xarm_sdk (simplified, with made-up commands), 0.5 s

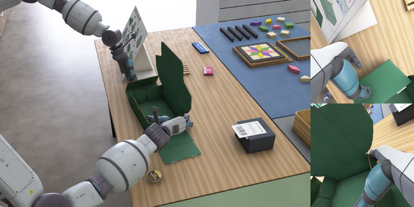R 765 -83 50, 8 92 -37, 97 -16 -20, 119, tips 22 -24 146, 30 139 147, 6 141 148. L 729 217 65, 8 -85 -52, -19 -52 83, 40, tips 22 -17 153, 21 -99 155, 8 -54 93. Base. Camera 301 -1141 941, 29 76 -58, 92 -38 -4
right.set_servo_cartesian([764.7, -82.7, 50.3, -152.0, -65.0, 54.6])
right.set_gripper_position(850)
right.move_thumb(21.6, -24.4, 146.0)
right.move_index(29.9, 138.7, 147.3)
right.move_middle(5.9, 140.9, 148.4)
left.set_servo_cartesian([728.7, 217.2, 64.7, 122.0, -11.8, -2.1])
left.set_gripper_position(284)
left.move_thumb(21.7, -16.8, 153.0)
left.move_index(21.4, -99.3, 154.5)
left.move_middle(8.5, -54.4, 93.3)
base.move(0.0, 0.0, 0.0)

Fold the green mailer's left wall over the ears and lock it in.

right.set_servo_cartesian([762.1, -80.1, 39.3, -152.4, -67.2, 55.2])
right.move_thumb(14.3, -22.9, 145.8)
right.move_index(29.5, 138.3, 148.6)
right.move_middle(6.0, 140.8, 148.4)
left.set_servo_cartesian([729.6, 216.9, 61.4, 122.1, -11.7, -2.2])
left.set_gripper_position(285)
left.move_thumb(21.6, -17.0, 152.6)
left.move_index(21.4, -100.1, 154.4)
left.move_middle(7.6, -54.3, 93.0)
